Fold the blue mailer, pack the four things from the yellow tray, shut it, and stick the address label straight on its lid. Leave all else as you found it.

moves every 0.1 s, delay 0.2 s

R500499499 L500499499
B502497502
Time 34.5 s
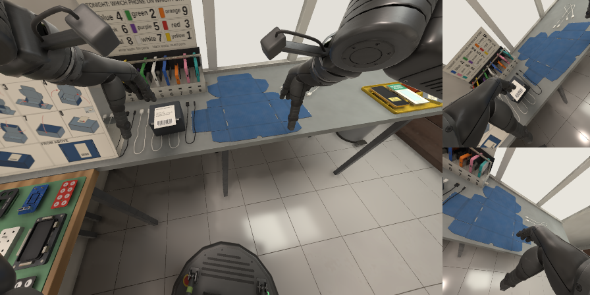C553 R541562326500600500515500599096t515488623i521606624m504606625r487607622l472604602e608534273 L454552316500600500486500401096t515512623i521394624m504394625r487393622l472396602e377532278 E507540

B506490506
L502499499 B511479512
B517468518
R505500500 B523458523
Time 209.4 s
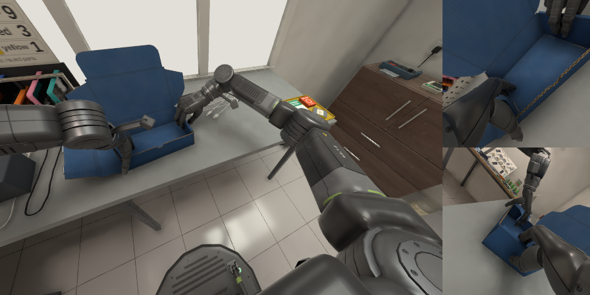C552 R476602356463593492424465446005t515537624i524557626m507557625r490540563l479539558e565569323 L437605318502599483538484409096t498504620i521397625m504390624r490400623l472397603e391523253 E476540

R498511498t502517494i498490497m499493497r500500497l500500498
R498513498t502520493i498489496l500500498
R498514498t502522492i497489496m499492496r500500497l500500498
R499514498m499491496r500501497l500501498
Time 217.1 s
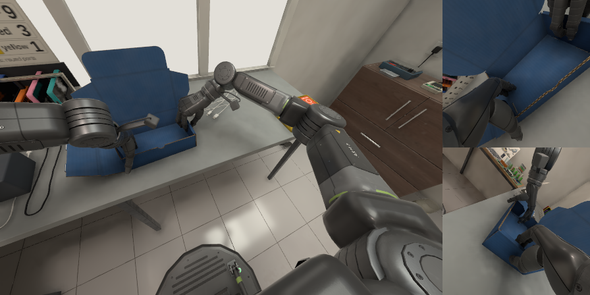C552 R479601353475597502415479452004t515536624i526555626m507556625r490540560l479540554e573564322 L440605319502598483538483409095t498503621i521397625m503390624r490401623l472397603e393524255 E476540

R512499495499504500500 L509502502
R511500496499503500500t503526489i495485494r500501499l500501498e513497496 L508502502
R508500496500503500500 L506502502
R507499496 L505502501
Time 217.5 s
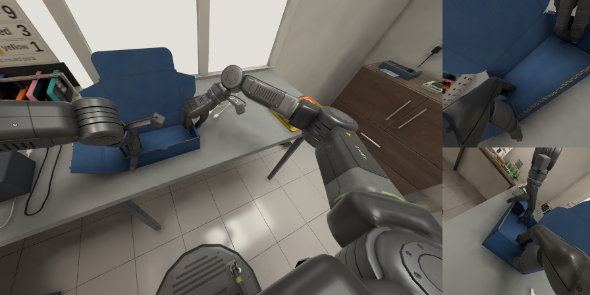C552 R484601351476597504412479458004t515536624i526555626m507556625r490541558l478541552e579564320 L443605320502598483538483409095t497504620i521397625m504391624r490401623l472397603e395524257 E476540

R505500497500502500500r499501499 L504502500
R504500498 L504502500
R502500498500501500500
hold
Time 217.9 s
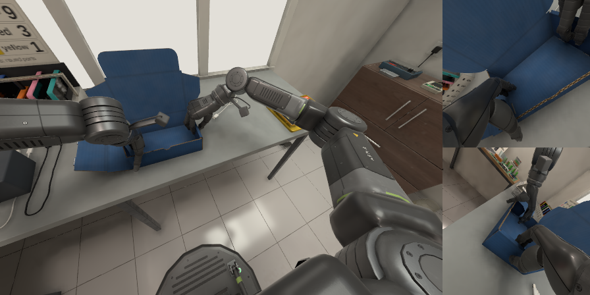C552 R486601350476597504410479461004t515536624i526555626m507556625r490541557l478542551e583563319 L445605321502598483538483409095t497504620i521397625m504391625r490401623l472397603e396524259 E476540

hold
hold
R500503499
R500506499 L500502498
R501509499t504526489i494485493r500501499 L502499494e503496501
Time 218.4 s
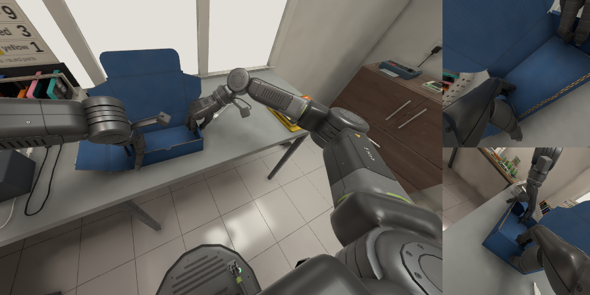C552 R487601350476597505410479462004t515536624i526555626m507556625r490542556l478542551e584563319 L446605322502598483538483409095t497504620i521397625m504391625r490401623l472397603e397524259 E476540

R501511498 L503496490
L505492487
Rt504525489i498486494m499488494 L505489488500500499500
R500510500 L505485488501500497500m498505501
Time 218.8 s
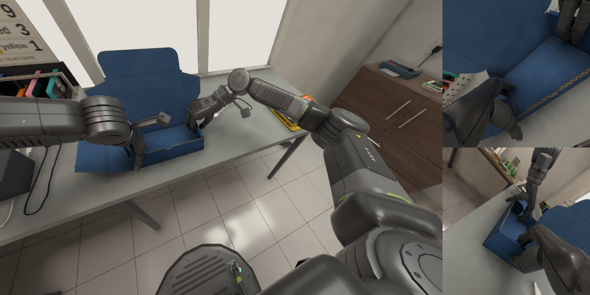C552 R487601349475597505410479462004t514537624i522555626m506556625r490543556l478542551e584564319 L446604319503598482538482409095t498503621i521397625m504390625r490401623l472397603e397522259 E476540

L504480488502500495500
L502474488503500492500m498503501
L499469488504500490500m498500500
L490461488506500487500m497499500r505500500e473493460
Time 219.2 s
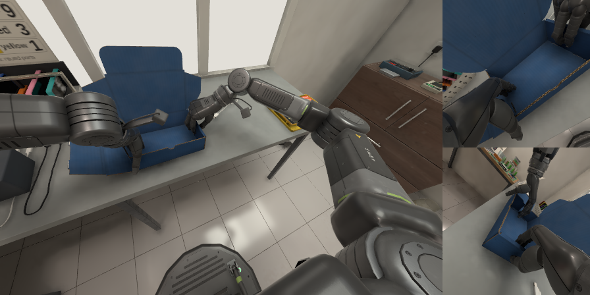C552 R487601349475597505410478461004t514537624i523555626m507557625r490543556l478542551e584564319 L448598315507598483537482409093t498503621i521397625m504394625r488400623l472397603e395520256 E476540

L481456487508501485500m497497499r505501500
L473460487510504488500r507502500
L470469488512508493500m492495499r510504500
L469479489514512498500r511506501
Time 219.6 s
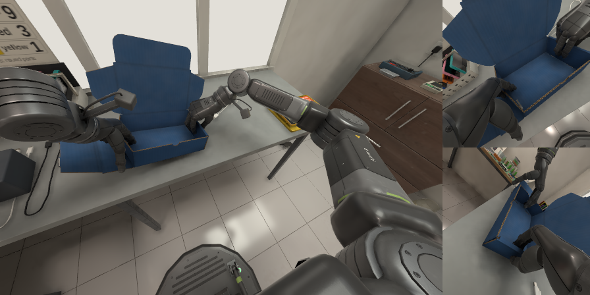C552 R487602350474597505410478461004t513536624i523554625m507556624r490543556l478542551e584564319 L444586311521597487533481407092t498503621i522397625m512394626r479400623l469397603e386518244 E476540

L470488490514515502500m498503501r502498500
L472492491514517505500m499504501
L472493491513517506500
L472492491513517506500e487519458
